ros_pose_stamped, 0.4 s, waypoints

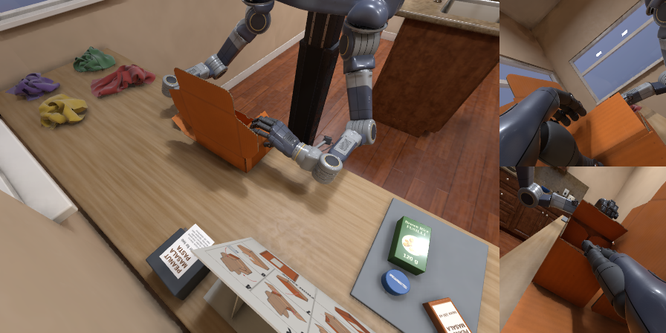R 470 -146 11, -7 51 -86, 12 86 50, 29, tips 55 103 75, 26 141 100, 4 154 102, -17 145 98, -40 122 86. L 480 103 123, 0 -87 -50, 0 50 -87, 69, tips 15 -1 126, 21 -85 126, 4 -86 125, -12 -83 121, -27 -85 109. Base. Camera 922 412 638, -47 -39 -79, -61 79 -2
right_pose: {position: {x: 0.4695, y: -0.1456, z: 0.0110}, orientation: {x: -0.047, y: -0.963, z: -0.261, w: 0.049}}
right_gripper: {position: 0.0287}
right_thumb: {thumb_x: 0.0554, thumb_y: 0.1035, thumb_z: 0.0753}
right_index: {index_x: 0.0264, index_y: 0.1409, index_z: 0.1003}
right_middle: {middle_x: 0.0039, middle_y: 0.1535, middle_z: 0.1021}
right_ring: {ring_x: -0.0174, ring_y: 0.1448, ring_z: 0.0977}
right_little: {little_x: -0.0399, little_y: 0.1215, little_z: 0.0858}
left_pose: {position: {x: 0.4799, y: 0.1027, z: 0.1233}, orientation: {x: -0.003, y: 0.866, z: -0.499, w: 0.001}}
left_gripper: {position: 0.0690}
left_thumb: {thumb_x: 0.0147, thumb_y: -0.0011, thumb_z: 0.1256}
left_index: {index_x: 0.0208, index_y: -0.0847, index_z: 0.1257}
left_middle: {middle_x: 0.0041, middle_y: -0.0856, middle_z: 0.1254}
left_ring: {ring_x: -0.0121, ring_y: -0.0834, ring_z: 0.1214}
left_little: {little_x: -0.0272, little_y: -0.0846, little_z: 0.1095}
base: {forward: 0.0000, left: 0.0000, turn_left: 0.000}

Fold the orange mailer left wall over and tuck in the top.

right_pose: {position: {x: 0.4682, y: -0.1452, z: 0.0070}, orientation: {x: -0.047, y: -0.963, z: -0.260, w: 0.051}}
right_gripper: {position: 0.0296}
right_thumb: {thumb_x: 0.0574, thumb_y: 0.1027, thumb_z: 0.0746}
right_index: {index_x: 0.0266, index_y: 0.1438, index_z: 0.0964}
right_middle: {middle_x: 0.0041, middle_y: 0.1527, middle_z: 0.1027}
right_ring: {ring_x: -0.0173, ring_y: 0.1448, ring_z: 0.0977}
right_little: {little_x: -0.0396, little_y: 0.1212, little_z: 0.0862}
left_pose: {position: {x: 0.4799, y: 0.1036, z: 0.1145}, orientation: {x: -0.003, y: 0.873, z: -0.487, w: 0.000}}
left_gripper: {position: 0.0632}
left_thumb: {thumb_x: 0.0155, thumb_y: -0.0042, thumb_z: 0.1259}
left_index: {index_x: 0.0208, index_y: -0.0835, index_z: 0.1258}
left_middle: {middle_x: 0.0042, middle_y: -0.0845, middle_z: 0.1254}
left_ring: {ring_x: -0.0121, ring_y: -0.0814, ring_z: 0.1214}
left_little: {little_x: -0.0279, little_y: -0.0827, little_z: 0.1090}
base: {forward: 0.0001, left: -0.0002, turn_left: 0.000}
